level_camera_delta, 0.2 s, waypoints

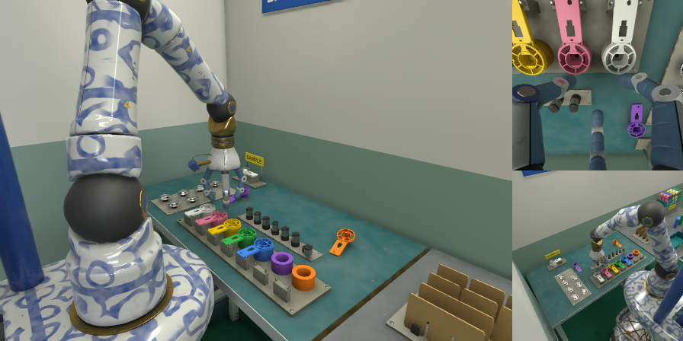R -88 349 788, 0 100 2, -16 -2 99, 62, tips 0 -39 146, 34 19 147, -33 19 147. Base. Camera 416, 0 32 95, 100 1 0

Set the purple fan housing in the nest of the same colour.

R510500550504497495501t500500500i501501500m500500500 B501500500
